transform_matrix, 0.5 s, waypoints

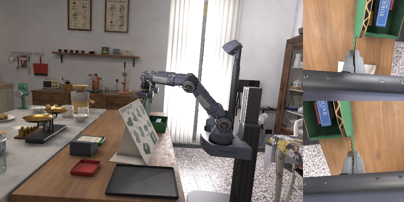R 605 -143 189, 0 15 -99, 100 -2 0, 2. L 608 154 189, 0 -14 -99, -100 1 -1, 2. Base. Camera 375 1660 463, 12 -98 -15, -99 -13 6
right matrix: 0.019 1.000 0.004 0.605 0.989 -0.019 0.147 -0.143 0.147 0.001 -0.989 0.189; gripper: 0.002
left matrix: -0.006 -1.000 0.005 0.608 -0.990 0.006 -0.138 0.154 0.138 -0.006 -0.990 0.189; gripper: 0.002
base: 0.000 0.000 0.000

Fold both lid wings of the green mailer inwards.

right matrix: 0.601 0.796 0.081 0.578 0.787 -0.606 0.117 -0.132 0.142 -0.007 -0.990 0.189; gripper: 0.000
left matrix: 0.579 -0.811 0.088 0.581 -0.803 -0.585 -0.109 0.144 0.140 -0.007 -0.990 0.190; gripper: 0.000
